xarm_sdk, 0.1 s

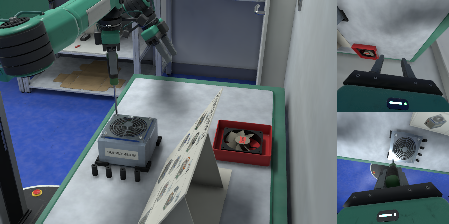R 454 -81 267, 1 0 -100, 34 -94 0, 29. L 564 183 202, 57 -5 -82, 8 100 0, 50. Base. Camera 860 -1146 795, -19 84 -52, 98 22 0
right.set_servo_cartesian([453.5, -80.9, 267.2, 180.0, -0.4, 19.6])
right.set_gripper_position(223)
left.set_servo_cartesian([563.6, 183.4, 201.7, -179.8, 34.9, 175.5])
left.set_gripper_position(389)
base.move(0.0, 0.0, 0.0)

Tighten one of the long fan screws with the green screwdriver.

right.set_servo_cartesian([452.3, -79.7, 267.6, 179.7, -0.4, 46.4])
right.set_gripper_position(0)
left.set_servo_cartesian([563.4, 183.6, 202.0, -179.8, 34.9, 175.5])
base.move(0.0, 0.1, 0.0)
